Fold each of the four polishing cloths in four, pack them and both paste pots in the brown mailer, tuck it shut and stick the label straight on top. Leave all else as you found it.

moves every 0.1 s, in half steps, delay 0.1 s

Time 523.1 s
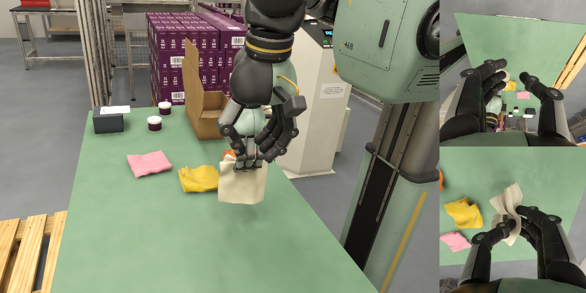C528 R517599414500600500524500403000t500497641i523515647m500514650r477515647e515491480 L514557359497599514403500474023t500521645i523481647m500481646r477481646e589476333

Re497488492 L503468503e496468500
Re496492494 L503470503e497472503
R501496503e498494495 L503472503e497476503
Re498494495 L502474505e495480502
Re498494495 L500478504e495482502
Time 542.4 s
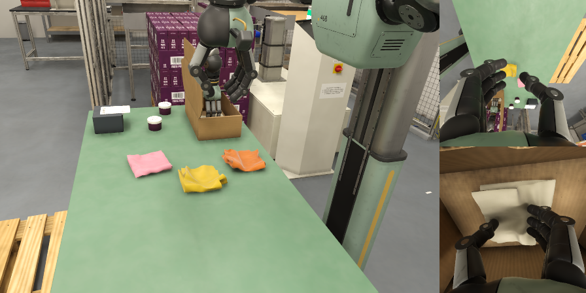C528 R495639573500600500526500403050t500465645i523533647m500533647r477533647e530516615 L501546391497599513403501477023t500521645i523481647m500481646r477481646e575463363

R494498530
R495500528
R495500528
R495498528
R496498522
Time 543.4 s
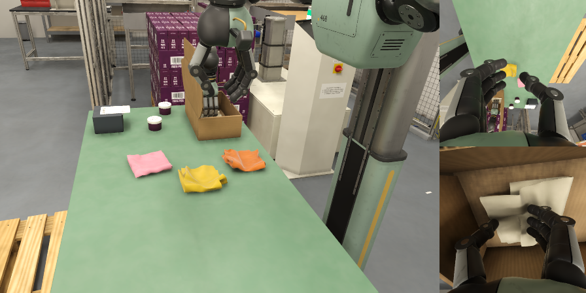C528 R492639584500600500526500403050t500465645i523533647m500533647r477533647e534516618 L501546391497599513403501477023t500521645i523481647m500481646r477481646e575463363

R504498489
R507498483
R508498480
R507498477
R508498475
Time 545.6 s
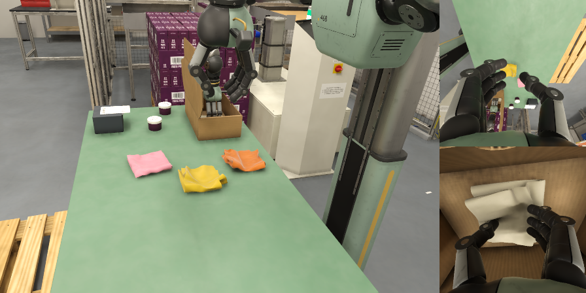C528 R496639569500600500526500403050t500465645i523533647m500533647r477533647e529518614 L501546391497599513403501477023t500521645i523481647m500481646r477481646e575463363

Re493498495
hold
hold
R501500498
R501502498
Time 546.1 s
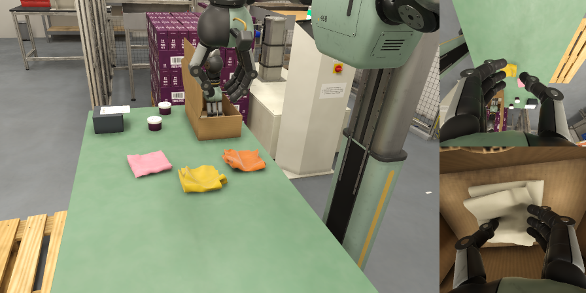C528 R496639569500600500526500403050t500465645i523533647m500533647r477533647e528517614 L501546391497599513403501477023t500521645i523481647m500481646r477481646e575463363

R502502501
R502502501
hold
R503500499
hold
hold
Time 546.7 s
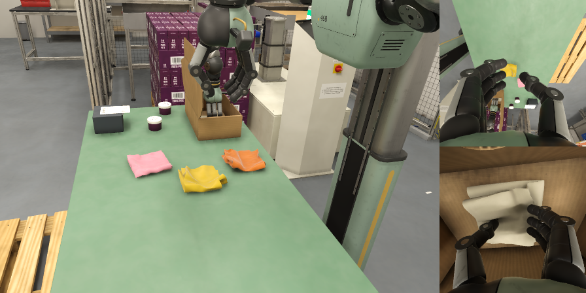C528 R496640568500600500526500403050t500465645i523533647m500533647r477533647e528518613 L501546391497599513403500477023t500521645i523481647m500481646r477481646e575463363

hold
R500498504
R499498508
R500500511
R500500511
R500498511
R498498510i500499500
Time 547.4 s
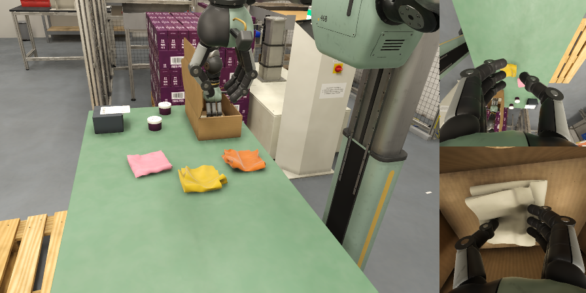C528 R495640571500600500526500403051t500465645i523534647m500533647r477533647e529517614 L501546391497599513403501477023t500521645i523481647m500481646r477481646e575463363

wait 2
Ri500499499
hold
R502500501
R500500504
R501500509i500500501
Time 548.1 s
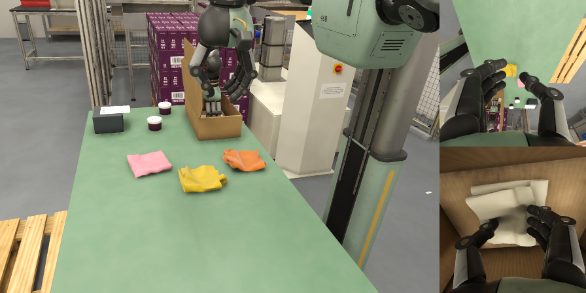C528 R495640572500600500526500403051t500465645i523533646m500534647r477533647e530517615 L501546391497599513403501477023t500521645i523481647m500481646r477481646e575463363

R499500514
R497500518m500499500
R498500521m500499499
R498500521
R496500520
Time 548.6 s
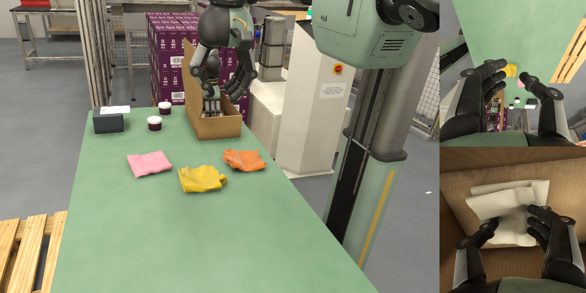C528 R494640576500600500526500403050t500465645i523533647m500533647r477534647e531517616 L501546391497599513403500477023t500521645i523481647m500481646r477481646e575463363

R496500520
R496500522
R496500520m500500501r500499500
R498500516
R500500511
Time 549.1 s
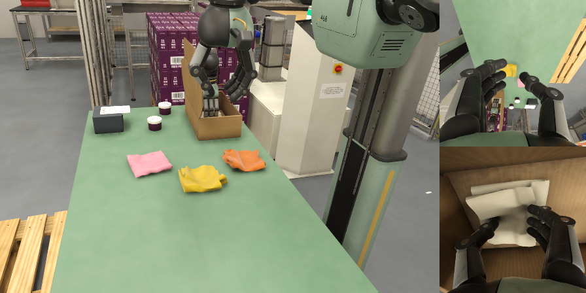C528 R492640582500600500526500403050t500465645i523534647m500533646r477533647e533516617 L501546391497599513403501477023t500521645i523481647m500481646r477481646e575463363

hold
R501500503i500499500
Ri500499499
hold
R503496499
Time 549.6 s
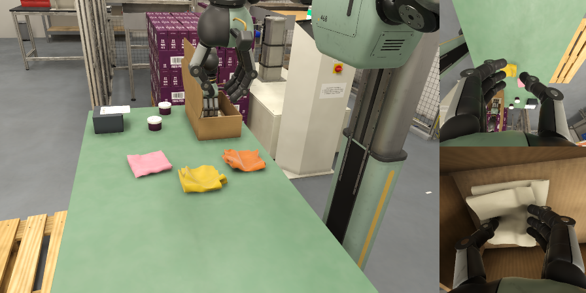C528 R492640583500600500526500403050t500465645i523533646m500533647r477533647e534516617 L501546391497599513403501477023t500521645i523481647m500481646r477481646e575463363

R503482499i500499500
R503464497
R504440491i500500501
R507424483
R509422471
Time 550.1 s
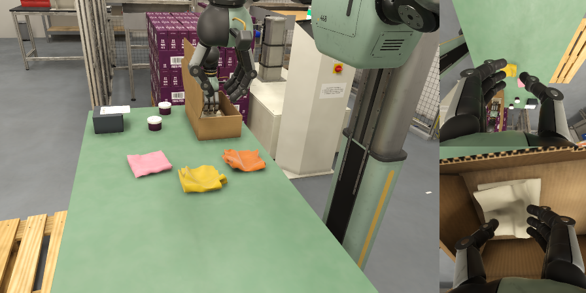C528 R492631582499600500526500403050t500465645i523533647m500533647r477533647e537514620 L501546391497599513403501477023t500521645i523481647m500481646r477481646e575463363

R512430464
R510458476
hold
R501498498
hold
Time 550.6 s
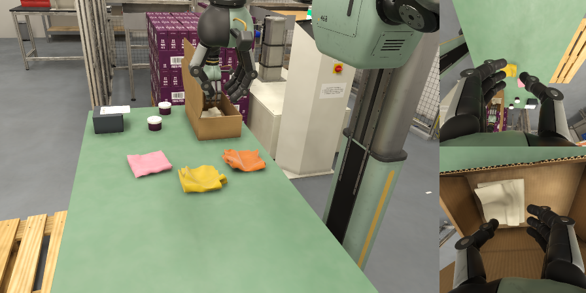C528 R494619576500600500526500403050t500465645i523533647m500533647r477533647e540511621 L501546391497599513403501477023t500521645i523481647m500481646r477481646e575463363

R504494495t500499500i500502500m500501500r500501500
R510476474t500495500i500505500m500505500r500505500e487490495
R517456451t500492500i500508500m500508500r500508500
R522458435t500489500i500511500m500511500r500511500
R527472427t500490500i500510500m500510500r500510500
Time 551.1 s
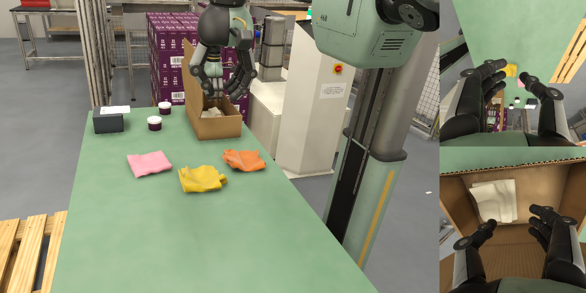C528 R496613569500600500526500403060t500461645i523538647m500538647r477538647e538510621 L501546391497599513403500477023t500521645i523481647m500481646r477481646e575463363

R528480425
R529486423
R531490422e441494459
R531492422
R529492421
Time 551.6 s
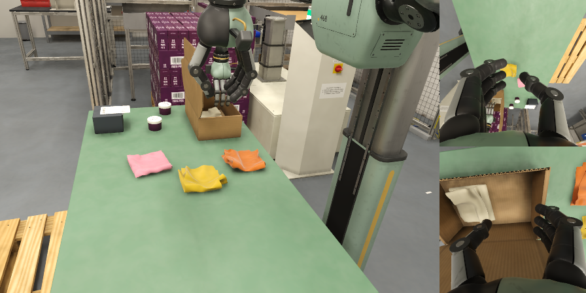C528 R504609547500600501526501403076t500453645i523546647m500546647r477546647e523509610 L501546391497599513403501477023t500521645i523481647m500481646r477481646e575463363

R532494420498500499500
R532496420
R531496422
R531500422e442504425
R531502422498500499500e444492413
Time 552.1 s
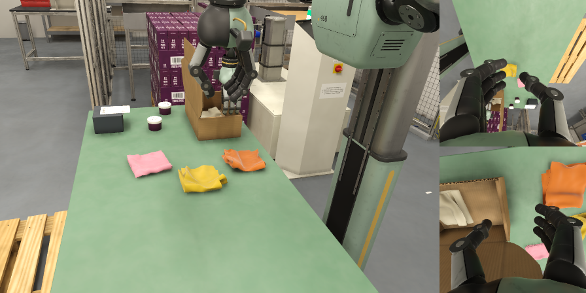C528 R512608525500600501526501403076t500452645i523546647m500546647r477546647e507510592 L501546391497599513403501477023t500521645i523481647m500481646r477481646e575463363

R531508422e447488407
R532512425e456504405
R530518426e464514408
R530522426
R530524430
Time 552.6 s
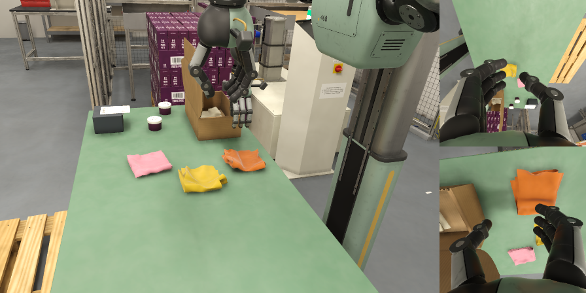C528 R520613505500600501526501403076t500452645i523546647m500546647r477546647e496512565 L501546391497599513403501477023t500521645i523481647m500481646r477481646e576463363

R529526432
R524524445
R517516462498500499500
R510508480
hold
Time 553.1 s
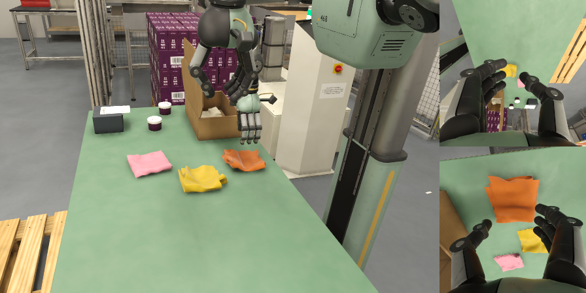C528 R525618491500600501526501403076t500452645i523546647m500546647r477546647e494518550 L501546390497599514403501477023t500521645i523481647m500481646r477481646e576463363

hold
hold
hold
hold
R501498503
R499498504
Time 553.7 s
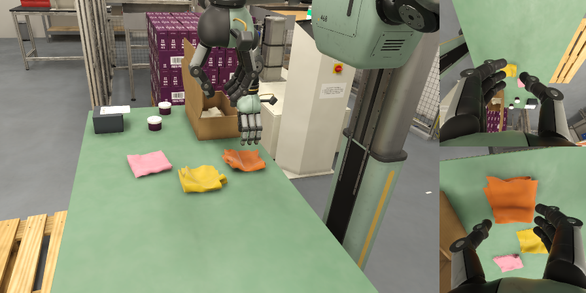C528 R525618491500600500526500403076t500452645i523546647m500546647r477546647e494518550 L501546391497599514403501477023t500521645i523481647m500481646r477481646e576463363

hold
hold
hold
R504508501t500503500i500497500m500497500r500497500
R506520502i500499500m500499500r500499500
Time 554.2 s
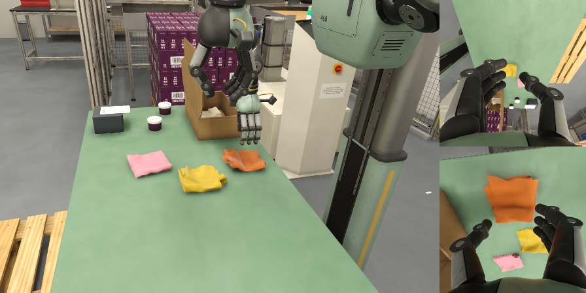C528 R524618492500600500526500403076t500452645i523546647m500546647r477546647e494518550 L501546391497599514403501477023t500521645i523481647m500481646r477481646e576463363

R506532502t500512499i500495500m500495500r500494500
R506540500t500501500i500498500m500498500r500498500
R508546501t500506500i500496500m500496500r500496500
R504546501t500496500i500500499m500500499r500501500e505528498
R501544503t500497500e506524496
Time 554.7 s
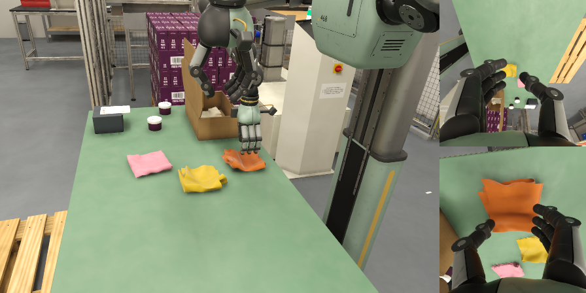C528 R526629492500600501526500403066t500459645i523542647m500542647r477542647e495525549 L501546391497599514403501477023t500521645i523481647m500481646r477481646e576463363

R503542503i500501500m500501500r500501500e505524498
R502534501
R501526503
R501512503
hold
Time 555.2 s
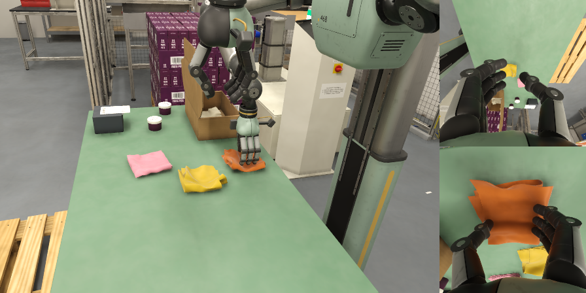C528 R525638492500600500526500403070t500456645i523543647m500543647r477543647e496531548 L501546391497599514403501477023t500521645i523481647m500481646r477481646e576464363

hold
R502502501
R502504501
R502506501
R502506501
R503506503
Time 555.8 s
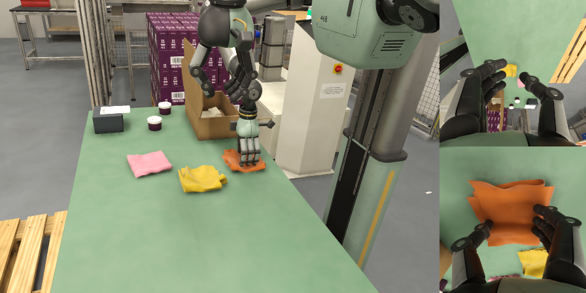C528 R525639491500600500526500403070t500456645i523543647m500543647r477543647e497532548 L501546391497599514403501477023t500521645i523481647m500481646r477481646e576464363

R501506503
hold
hold
hold
R501502503
hold
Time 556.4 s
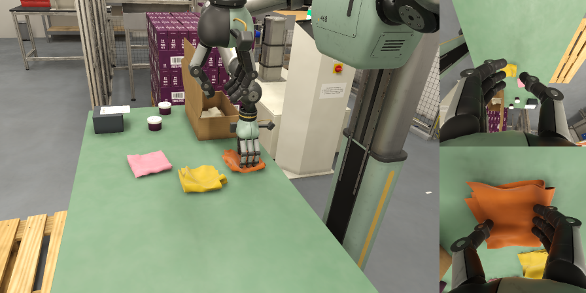C528 R525641491500600500526500403070t500456645i523543647m500543647r477543647e497533548 L501546391497599514403501477023t500521645i523481647m500481646r477481646e576464363

R501502503
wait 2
Rt500502500i500498500m500498500r500498500
Rt500505500i500495500m500495500r500495500
Rt500509500i500492500m500492500r500492500
Rt500511500i500489500m500489500r500489500
Rt500512500i500488500m500488500r500488500
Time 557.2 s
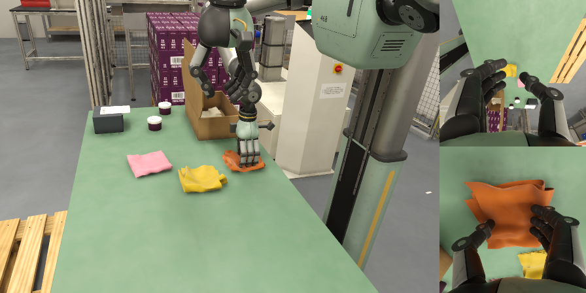C528 R525641492500600500526500403060t500460645i523538647m500538647r477538647e497533548 L501546391497599514403501477023t500521645i523481647m500481646r477481646e576464363

Rt500512500i500488500m500488500r500488500
Rt500512500i500488500m500488500r500488500
Rt500512500i500488500m500488500r500488500
Rt500513500i500488500m500488500r500488500
Rt500513500i500494500m500494500r500494500
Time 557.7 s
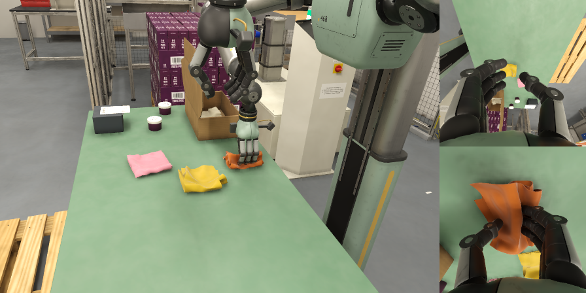C528 R525641492500600500526500403024t500477645i523519647m500519647r477519647e497533548 L501546391497599514403500477023t500521645i523481647m500481646r477481646e576464363

Rt500506500i500494500m500494500r500494500
Rt500506500i500496500m500496500r500496500
Rt500506498i500496499m500495499r500495499
Rt500516494i500491497m500491497r500491497
Rt500521490i500488495m500488495r500488495
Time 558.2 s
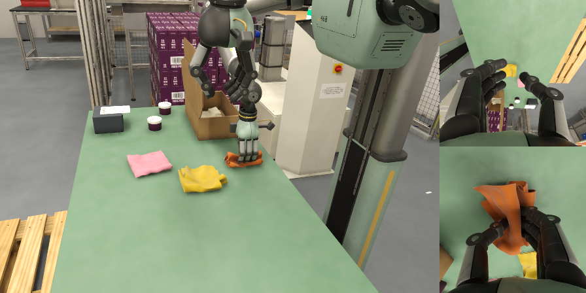C528 R525641492500600500526500403007t500487644i523511646m500512646r477511646e497533548 L501546391497599514403501477023t500521645i523481647m500481646r477481646e576464363

Rt500515493i500492497m500491496r500492496
Rt500509496i500496499m500493498r500496499
Rt500505498i500499500m500495498r500499500
Rt500503499i500500501m500496499r500500501
Rt500502499r500501500
Rt500501500i500501501m500497500r500501501
Rt500500501
Rm500498499
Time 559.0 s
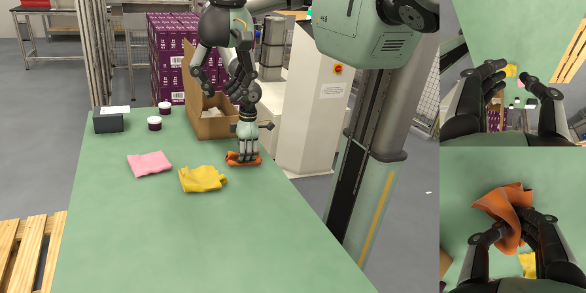C528 R525641492500600500526500403005t500489644i523509646m500512647r477508645e497533548 L501546391497599514403500477023t500521645i523481647m500481646r477481646e576464363

Rm500498499
Rt500500501
R501494503
R501488503
R502480501
R502472501t500501499
